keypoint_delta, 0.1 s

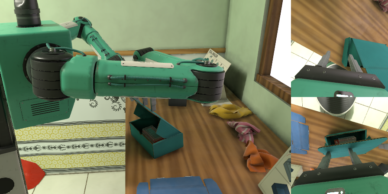R 9 457 1027, 8 100 4, -48 0 88, 59. L -61 517 1227, 42 91 5, 43 -15 -89, 61. Base. Camera 674, -1 38 93, 100 1 0

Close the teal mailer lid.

R489522491497500504501500496 L563496529467506459459520466 B500500500
